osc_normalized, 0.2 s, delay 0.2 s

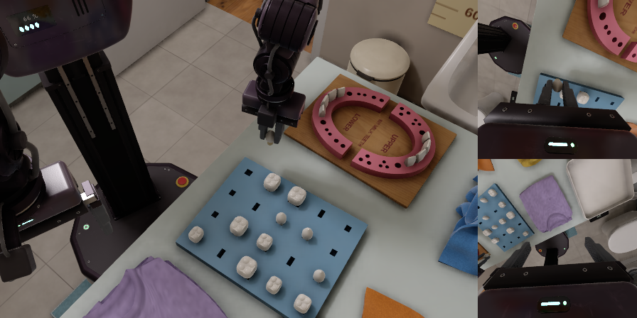R 487 -134 331, 1 1 -100, 1 -100 -1, 110. L 326 281 109, 0 0 -100, 78 63 0, 20. Base. Camera 788 -42 831, -50 27 -82, 49 87 -1

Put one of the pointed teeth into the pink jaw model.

[0.000, 0.000, 0.000, 0.000, 0.000, 0.000, -1.00, -0.045, 0.321, -0.005, 0.003, 0.007, 0.271, 1.00, 0.000, 0.000, 0.000]
